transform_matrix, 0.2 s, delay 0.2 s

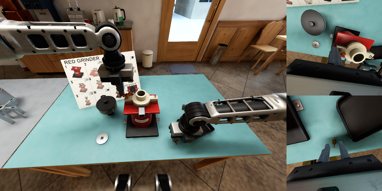R 290 -164 43, 0 1 -100, 5 -100 -1, 30. L 413 92 225, 0 -1 -100, 4 -100 1, 0. Base. Head 0 46. Camera 121 0 506, 70 0 -72, 0 -100 0
right matrix: 0.999 0.047 0.005 0.290 0.047 -0.999 0.007 -0.164 0.005 -0.007 -1.000 0.043; gripper: 0.030
left matrix: 0.999 0.038 0.003 0.413 0.038 -0.999 -0.005 0.092 0.003 0.005 -1.000 0.225; gripper: 0.000
base: 0.000 0.000 0.000
head: -0.001 0.798

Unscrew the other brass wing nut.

right matrix: 0.999 0.047 0.005 0.290 0.047 -0.999 0.007 -0.165 0.005 -0.007 -1.000 0.043
left matrix: 0.999 0.037 0.000 0.387 0.037 -0.999 -0.002 0.088 0.000 0.002 -1.000 0.236; gripper: 0.001
